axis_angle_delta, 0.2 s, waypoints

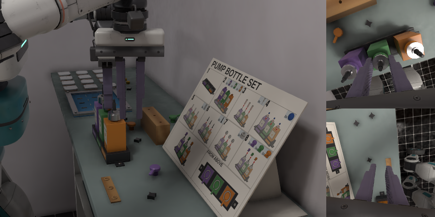R 390 -320 229, 0 0 -100, -99 14 0, 21. L 362 19 140, 0 0 -100, -5 -100 0, 34. Base. Camera 307 -1092 509, 18 93 -33, 98 -18 2

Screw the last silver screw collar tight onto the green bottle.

right position: 0.0 0.0 0.0
left position: 0.0 0.0 -0.2; rotation: 0.00 0.00 -1.00 26.5; gripper: 2.4
base: 0.0 0.0 0.0
